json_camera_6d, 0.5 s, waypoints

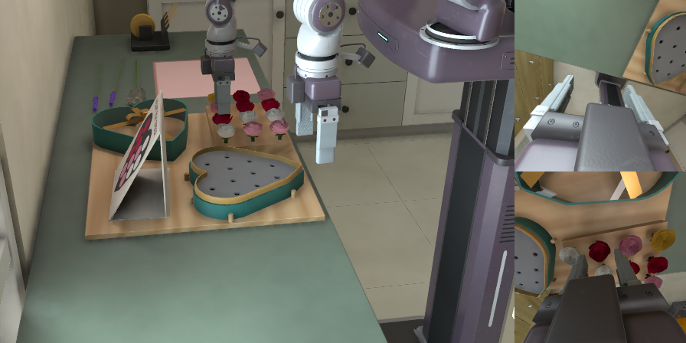R -81 -157 1659, 0 88 48, -16 -48 87, 51. L 95 -50 1185, 0 87 49, -26 -47 84, 94. Base. Camera 769, 1 -88 -48
{"right": {"position": [-0.081, -0.157, 1.659], "rotation": [-0.987, 0.076, -0.141, -0.160, -0.475, 0.865], "gripper": 0.051}, "left": {"position": [0.095, -0.050, 1.185], "rotation": [-0.966, 0.129, -0.223, -0.257, -0.470, 0.844], "gripper": 0.094}, "base": [0.000, 0.000, 0.000]}

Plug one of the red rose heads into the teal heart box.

{"right": {"position": [-0.080, -0.131, 1.674], "rotation": [-0.987, 0.074, -0.141, -0.160, -0.478, 0.864], "gripper": 0.045}, "left": {"position": [0.095, -0.050, 1.185], "rotation": [-0.966, 0.129, -0.223, -0.257, -0.470, 0.844], "gripper": 0.094}, "base": [0.000, 0.000, 0.000]}
